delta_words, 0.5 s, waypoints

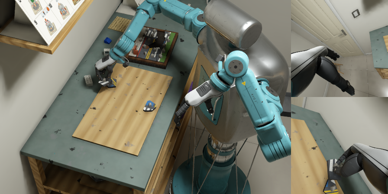R -175 1404 1482, 0 100 0, -100 0 -8, 3, tips 15 34 124, 16 60 125, 6 44 72. L 172 976 868, 0 100 0, 93 0 37, 96, tips 15 12 123, 21 -106 124, 4 -106 125. Base. Camera 1509, 1 72 70, 100 -2 0

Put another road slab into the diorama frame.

R left 3 up 15 away 115 cw 34 close 3t500502499i500498499m500500501 L right 0
